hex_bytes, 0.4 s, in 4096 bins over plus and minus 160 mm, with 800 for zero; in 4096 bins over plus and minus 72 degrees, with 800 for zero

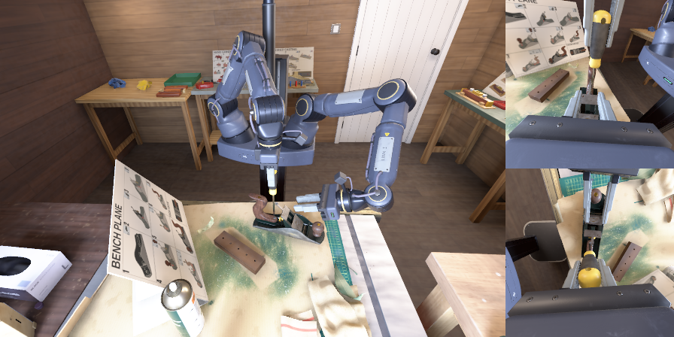R 39 459 564, 4 100 -3, -17 -2 -98, 31. L 123 534 526, -87 37 31, 34 0 94, 30. Base. Camera 670, -3 59 80, 100 5 0

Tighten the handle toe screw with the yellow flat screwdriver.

8067FE7FE8028112B2FEE800800800800800800BA2800800800
